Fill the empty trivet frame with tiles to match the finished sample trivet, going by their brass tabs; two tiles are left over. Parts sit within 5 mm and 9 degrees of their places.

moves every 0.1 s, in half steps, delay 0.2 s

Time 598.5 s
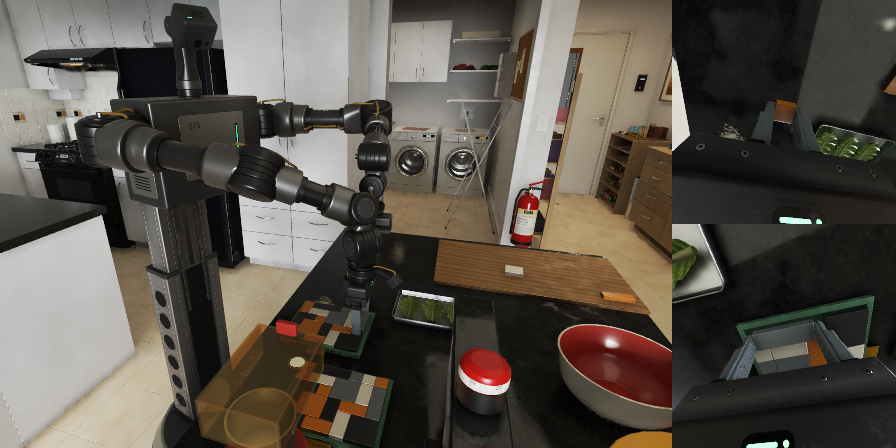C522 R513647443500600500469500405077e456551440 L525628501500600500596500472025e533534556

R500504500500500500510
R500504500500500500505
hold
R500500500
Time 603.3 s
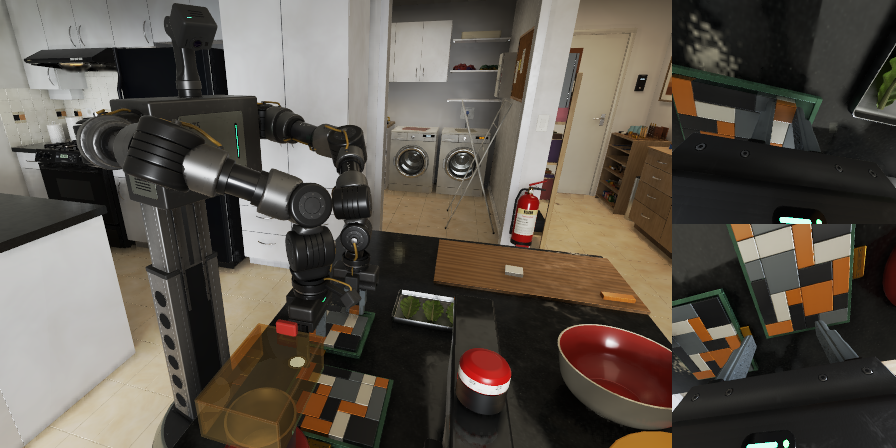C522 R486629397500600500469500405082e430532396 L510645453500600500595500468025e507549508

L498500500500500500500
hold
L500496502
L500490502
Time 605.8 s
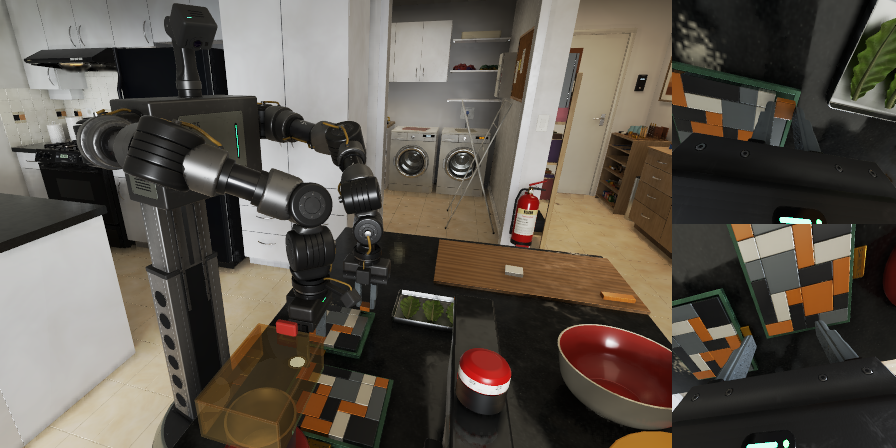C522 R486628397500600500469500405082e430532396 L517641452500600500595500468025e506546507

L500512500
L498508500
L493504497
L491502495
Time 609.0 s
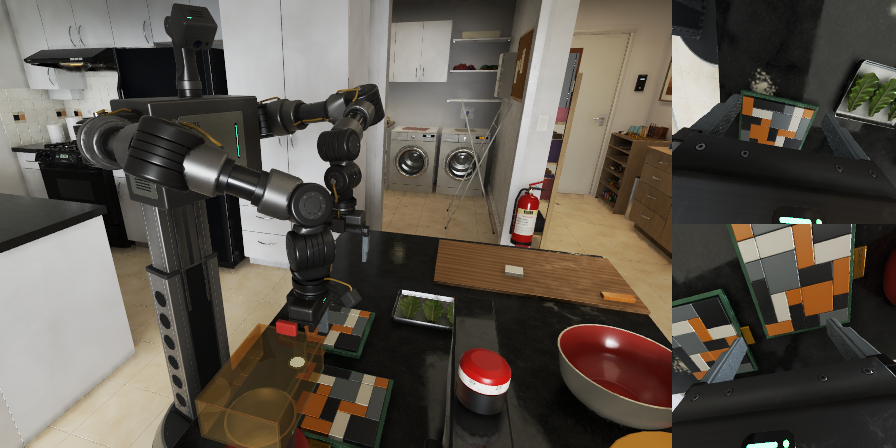C522 R486629397500600500469500405110e430532396 L503616472500600500595500468110e520522526

hold
hold
hold
hold
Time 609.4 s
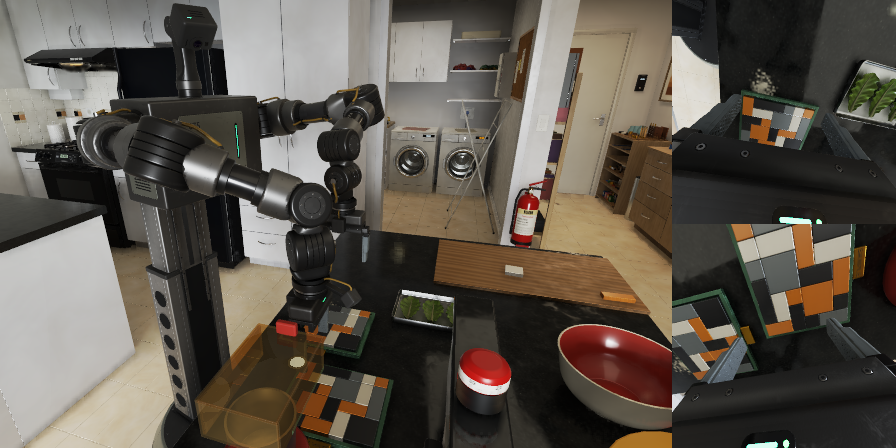C522 R486629397500600500469500405110e430532396 L503616472500600500595500468110e520522526

hold
hold
hold
hold
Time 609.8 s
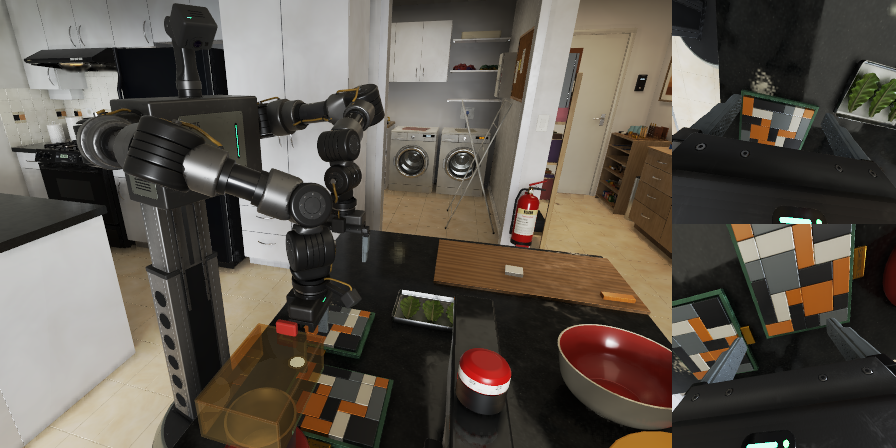C522 R486629397500600500469500405110e430532396 L503616472500600500595500468110e520522526

done
